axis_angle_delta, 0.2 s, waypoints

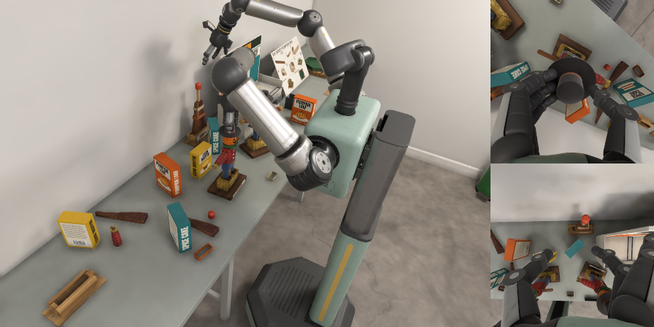R 714 -225 483, 42 3 -91, 4 -100 -2, 62, tips 0 -41 145, 23 102 129, 0 39 147, -23 102 129. L 478 -8 333, -1 0 -100, -44 90 1, 51, tips 0 35 145, 23 -32 147, 0 -33 147, -23 -33 146. Base. Camera -85 1009 1095, 33 -70 -63, -88 -47 6

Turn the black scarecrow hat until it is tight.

right position: 0.0 0.0 0.0; gripper: 6.2; thumb: 0.0 0.0 0.0; index: 0.0 0.0 0.0; middle: 0.0 0.0 0.0; ring: 0.0 0.0 0.1
left position: -0.2 0.0 0.0; rotation: 0.02 0.00 1.00 23.0; gripper: 3.7; thumb: 0.0 -0.8 0.0; index: 0.0 0.9 0.0; middle: 0.0 0.9 0.0; ring: 0.0 0.8 0.0
base: 0.0 0.0 0.0
